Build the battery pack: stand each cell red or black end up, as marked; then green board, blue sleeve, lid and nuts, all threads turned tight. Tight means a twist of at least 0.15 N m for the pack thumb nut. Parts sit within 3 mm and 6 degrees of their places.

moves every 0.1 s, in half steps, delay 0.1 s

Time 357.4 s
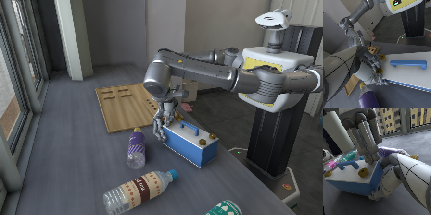C526 R512623432553557438424500435084t510501634i527605637m508599636r489546560e508578567 L506606427501600501480501402016t516465634i526432636m507434635r489453560e583561409

Rt492531498 L504486501i500499500m500499500
Rt492531498i500495501 L504478501500496500500t500501500
Rt492531498 L504480501498466500500t500501500i499499500m500499500e526488471
Rt492531498 L504490501498426500500t499503500i500498500m500496500r500502504e566484425
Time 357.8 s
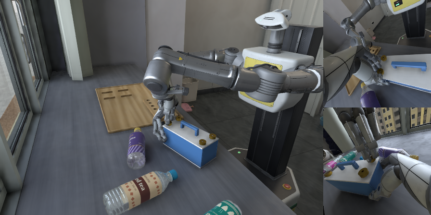C526 R512623433553557438424500435084t510501634i527605637m508599636r489546560e508578567 L506603427501600500490500401018t516466634i526431636m507433635r489453560e585559406

Rt492531498 L509496498500402500500r500501505e592480408
Rt492531498 L508498500502396502500r500501506e593470421
Rt492531498 L506498501502396502500t500502501r500501506e585454443
Rt492531498 L504496503502396502500r500501505
